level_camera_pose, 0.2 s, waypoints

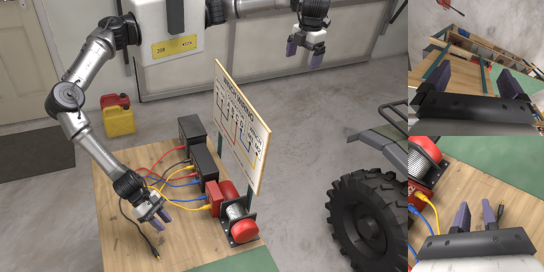R -120 928 597, 65 65 -40, -53 0 -85, 26. L 331 519 956, -1 100 -4, 55 -3 -84, 94. Base. Camera 1026, 1 67 74, 100 -1 0
R470732399565565460447500415026 L583630489499600496555497416094 B500500500

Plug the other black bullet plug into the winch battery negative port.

R466732396558565450435500424026
